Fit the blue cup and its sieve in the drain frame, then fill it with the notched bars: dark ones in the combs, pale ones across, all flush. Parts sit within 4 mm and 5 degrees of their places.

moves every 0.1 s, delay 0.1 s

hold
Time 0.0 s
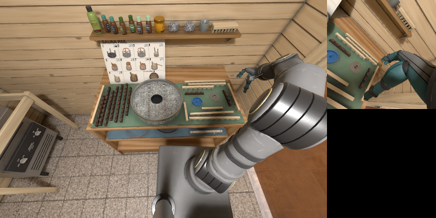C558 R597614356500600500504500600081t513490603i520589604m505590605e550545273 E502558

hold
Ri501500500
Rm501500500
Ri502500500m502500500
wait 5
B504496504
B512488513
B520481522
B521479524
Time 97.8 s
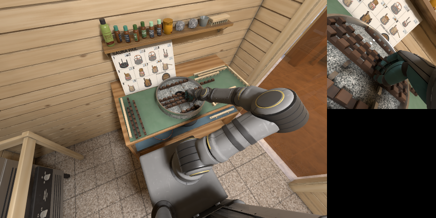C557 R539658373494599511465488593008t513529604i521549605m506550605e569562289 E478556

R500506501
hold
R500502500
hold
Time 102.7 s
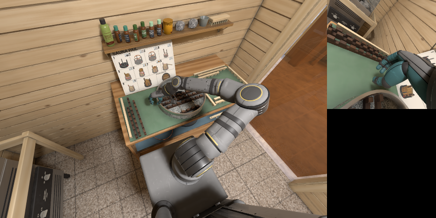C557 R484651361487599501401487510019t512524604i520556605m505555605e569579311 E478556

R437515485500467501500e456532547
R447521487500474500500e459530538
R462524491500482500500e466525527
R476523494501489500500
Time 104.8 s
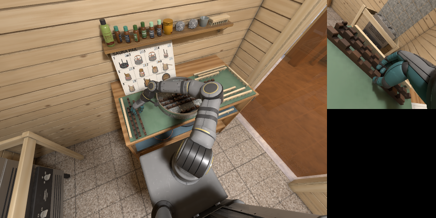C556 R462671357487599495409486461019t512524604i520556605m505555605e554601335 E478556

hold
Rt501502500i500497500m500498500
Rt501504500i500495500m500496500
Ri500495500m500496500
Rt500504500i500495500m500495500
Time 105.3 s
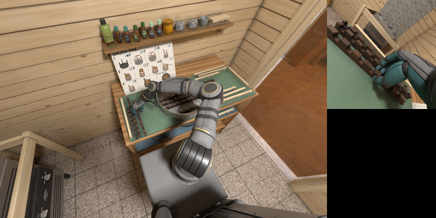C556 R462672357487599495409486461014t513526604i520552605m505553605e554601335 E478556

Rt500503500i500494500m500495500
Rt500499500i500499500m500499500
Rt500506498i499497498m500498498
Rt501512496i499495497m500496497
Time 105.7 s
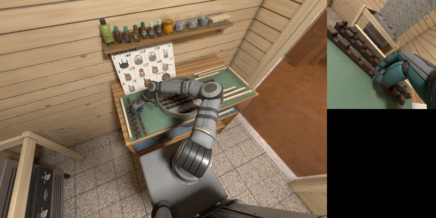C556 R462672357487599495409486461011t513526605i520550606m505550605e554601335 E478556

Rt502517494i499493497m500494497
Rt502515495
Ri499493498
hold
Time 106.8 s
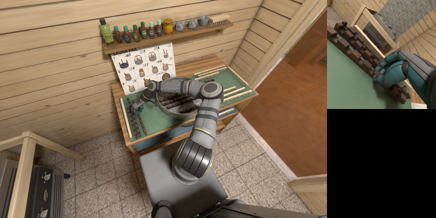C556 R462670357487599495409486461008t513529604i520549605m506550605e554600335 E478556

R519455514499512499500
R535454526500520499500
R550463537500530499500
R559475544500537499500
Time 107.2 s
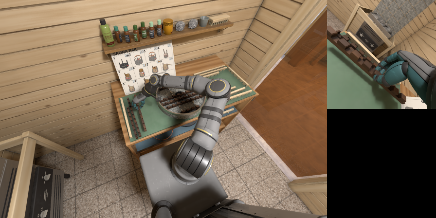C556 R466659360487599496406486470008t513529604i520549605m506550605e558593331 E478556

R561487545499541499500e531476466
R561494545499543499500e524477468
R559498544499543499500e516475471
R558499543500544499500e508473475
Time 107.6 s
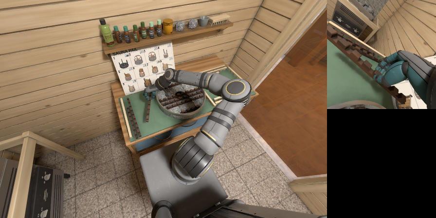C556 R484653373487599500401487510008t513529604i520549605m506550605e568585321 E478556

R558499543500544499500
R558499543500544499500
R559499544499543499500
R559500544499541499500
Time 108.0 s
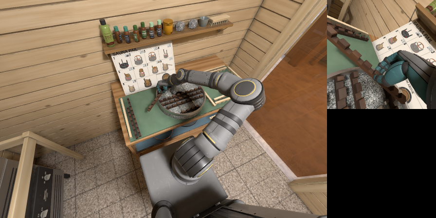C557 R498649384490599505417489554008t513529604i520549605m506550605e565573311 E478556

R557500543499537499500
R553501540500533499500
R546502535500526499500
R537503529500520499500
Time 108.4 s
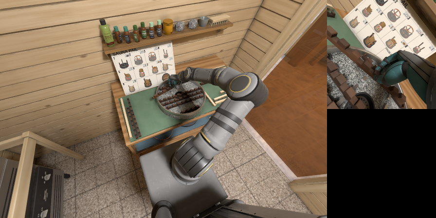C556 R519653400492599507444490582008t513529604i520549605m506550605e564570313 E478556

R525505520500513499500
R515505513500508499500
R507504507
hold
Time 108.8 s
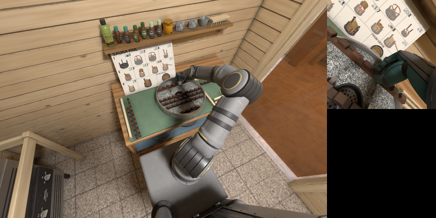C557 R525651404494600508461491591008t513529604i520549605m506550605e557567313 E478556

hold
hold
hold
R500502499499501499500
R500503499498502499500
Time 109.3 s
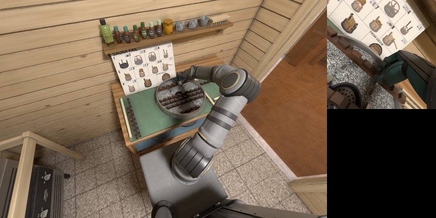C557 R526652405495600508462491592008t513529604i520549605m506550605e556567313 E478556

R500506499
R500509500498501499500
R500511500
R500512500
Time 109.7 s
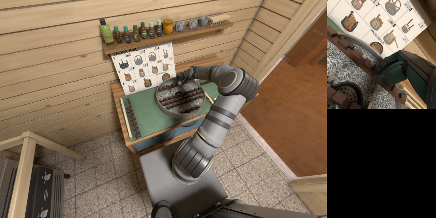C556 R530657408496600506463493592008t513529604i520549605m506550605e559570317 E478556

R500512500
R500511500
R500510500
R500509500
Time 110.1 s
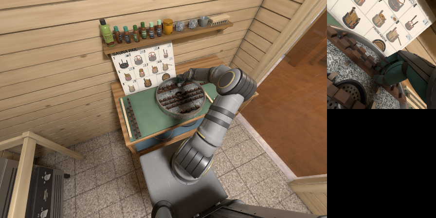C557 R526657405496600505463494593008t513529604i520549605m506550605e555568316 E478556

R500508500
R500506500
R500504500
hold
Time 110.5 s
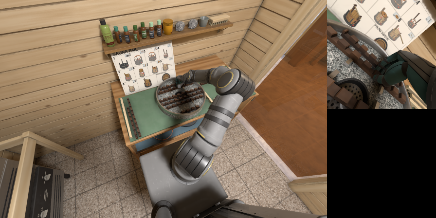C557 R526660405496600505463494593008t513529604i520549605m506550605e555570317 E478556

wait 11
Rt503515495i499493498
hold
hold
hold
Rt502511496i499494498m499495498
Rt500504499i500498499m500498499
Rt500499500i500501500m500501500
Rt500499500m500501500
Rt500498500i500502500m500502500
Rt500498500i500503500m500502500
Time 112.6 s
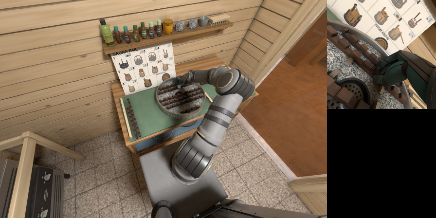C557 R526660405496600505463494593011t513527604i521551606m506551605e555570317 E478556

Rt500497500i500503500m500504500
Rt500498500
Rt500499500m500504500
hold
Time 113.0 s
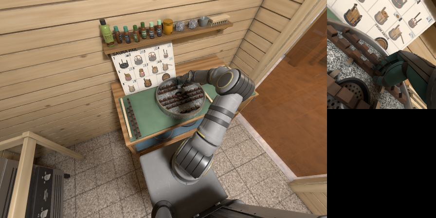C557 R526660405496600506463493593016t513525604i521554606m505553604e555570317 E478556

hold
R500500501
R500499501m501502501
R500498501
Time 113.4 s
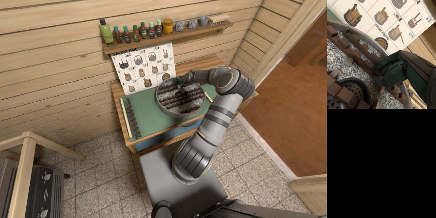C556 R530663408496600506463493593017t513524604i521554606m505554604e559573320 E478556

R500496501
R499492500m500502501
R497487498499501500500m500501501
R484483489496506499500i500502500m499499500
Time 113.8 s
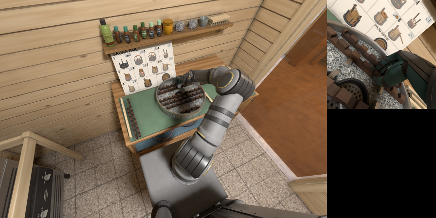C557 R526659405496600506463493593018t513524604i521554606m506556605e555569316 E478556

R469481478491513497500i500501500
R453484467486522496500t500499500
R445487460483529496500e408461484
R441489457483535497500e412471479
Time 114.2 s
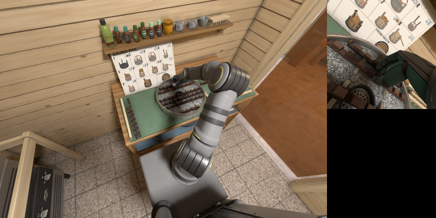C557 R519655399499600498473501596018t513524604i521555606m505555605e542560315 E478556

R441491456484539499500
R441494455487542500500
R441497454491543500500
R440499453497544499500
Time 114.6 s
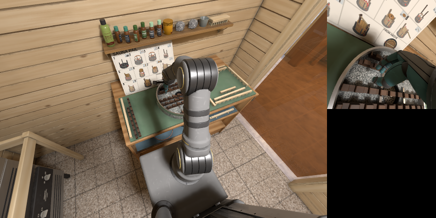C556 R505656388496598481509519598019t513523604i521555606m505555605e522556311 E478556

R440500452502544497500
R439500451507544494500
R439500451512543490500
R439502451514540486500
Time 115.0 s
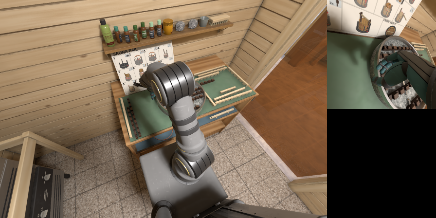C556 R486655374489598483552520583019t513523604i521555606m505555605e507555303 E478556

R439504452515538483500
R442510455513533483500
R448516459511527484500
R460522468508520487500
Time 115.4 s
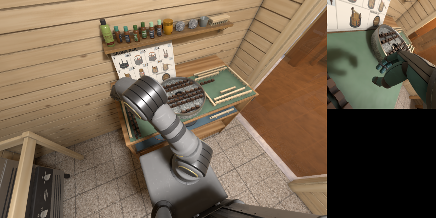C556 R468656360501600500583499556019t513523604i521555606m505555605e490562297 E478556

R473525478505513491500
R486522488503508494500
R494517494
hold
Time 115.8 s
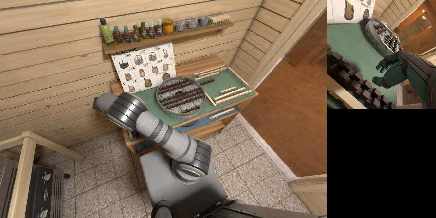C556 R458663352513599506591485540019t513523604i521555606m505555605e479574296 E478556

hold
hold
hold
R501500501
hold
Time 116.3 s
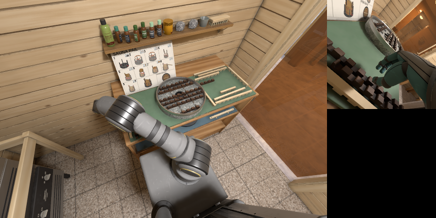C556 R458666351515599507591484538019t513523604i521555606m505555605e477576296 E478556

hold
R501500502
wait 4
R502501500
R502504500
R502507500499500500500
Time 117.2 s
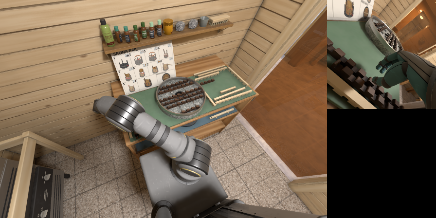C556 R458666352515599507591484538019t513523604i521555606m505555605e477577297 E478556

R502510500
R501509501
R502507501
R502503501
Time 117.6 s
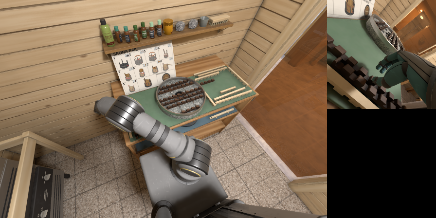C556 R458668351515599506591484539019t513523604i521555606m505555605e476578297 E478556

R504501502
R506501502
R508501503
R509501504t500501501
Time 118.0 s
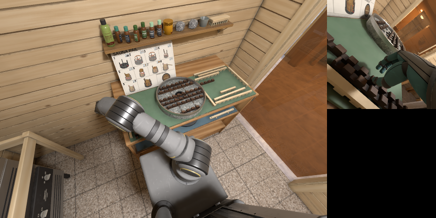C556 R459669352515599506591484539020t513523604i521555606m505555605e476578297 E478556

R509501504
R508501504
R507501503
R505500502
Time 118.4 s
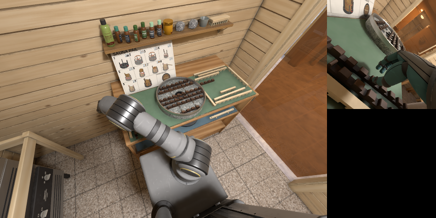C556 R461669353514599506591485538020t512523605i521555606m505555605e477577298 E478556

R504499501500500500500t500502499
R501497501
R500494500t500502499
R499494500
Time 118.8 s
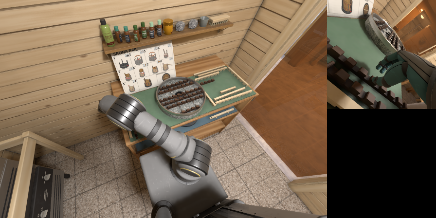C556 R462669353514599506591485538019t513523605i521555606m505555605e477576298 E478556

hold
R500498500t500499500
hold
hold
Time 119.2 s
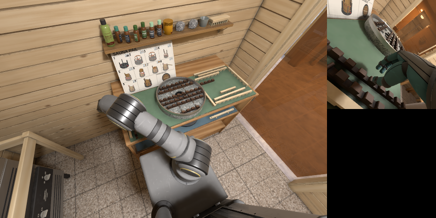C556 R461667353514599506591485538019t513524604i521555606m505555605e478576297 E478556

hold
R500500499499499502500
R498501497498497504500
R497502495497495506500
R497503495497495507500
R498506496
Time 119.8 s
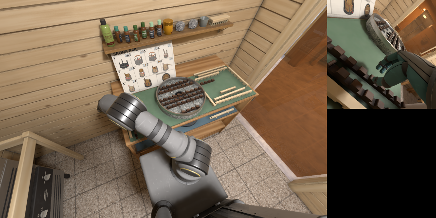C556 R461668352511599505591488541019t513523604i521555606m505555605e479574297 E478556

R499510498
R500511499
R500510500500499501500
hold
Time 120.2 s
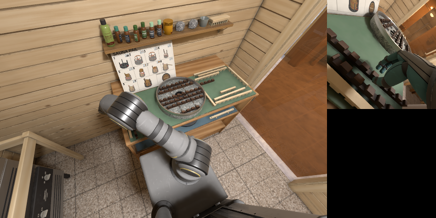C556 R460670351507600503590492544019t513523604i521555606m505555605e479574297 E478556

R501504501
hold
hold
hold
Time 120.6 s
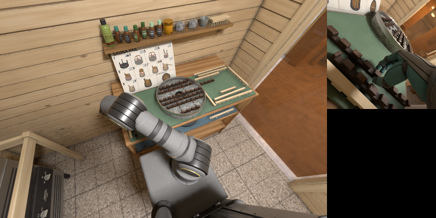C556 R460672351506600503589493544019t513523604i521555606m505555605e478574297 E478556

R501499500
Rt500502500i499496500m500498500
Rt500504500i499494500m500496500
Rt500504500i500494499m500496500
Rt500504500i500494499m500495500
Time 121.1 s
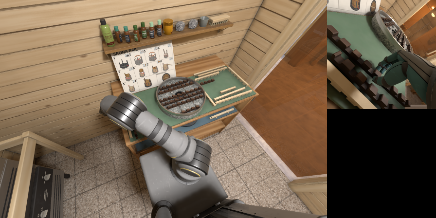C556 R460672351506600503589493544014t513526604i520551606m505553605e479574297 E478556

Rt500504500i500497500m500495500
Rt500499500i499500500m500495500
Rt500503499i499498499m500499499
Rt501510497i499495498m500497498
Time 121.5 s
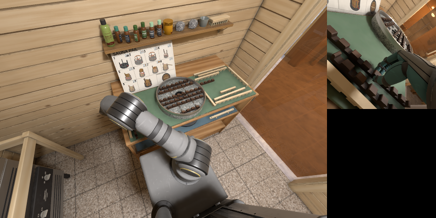C556 R460672351506600503589493544011t513526605i520549606m505549606e479574297 E478556

Rt502517495i499493498m499495497
Rt502517494i499492497m499494497
Rm499493496
Ri498491497
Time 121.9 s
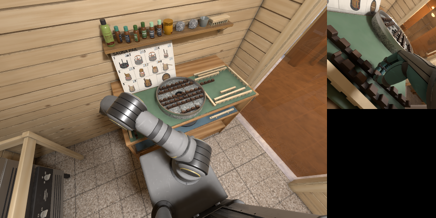C556 R460672351506600503589493544008t513528604i520549605m505549605e479574297 E478556

hold
Rm500493497
hold
hold
R500498501
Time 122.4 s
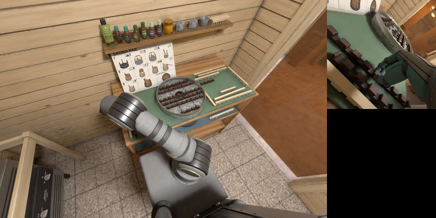C556 R460672351506600503589493544008t513528604i519549606m505549605e479574297 E478556

R500494501
R501488501
R502477501499499501500
R506465503499497502500
R518456511497492506500
